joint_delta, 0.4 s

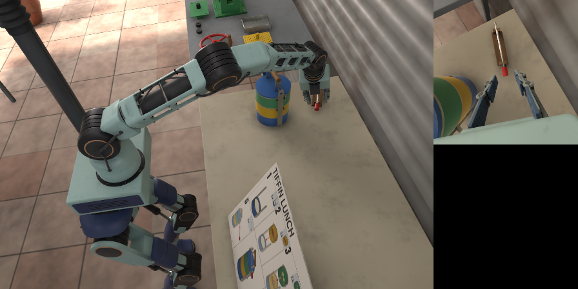R joints -1 63 32 62 -24 42 -48, 718 260 88, 25 28 -93, 94 -28 17, 46. Torso joints 367. Base. Camera 354 -597 945, -3 64 -77, 99 -10 -12

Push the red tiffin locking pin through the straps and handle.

R478530480474495494522482 B500500500
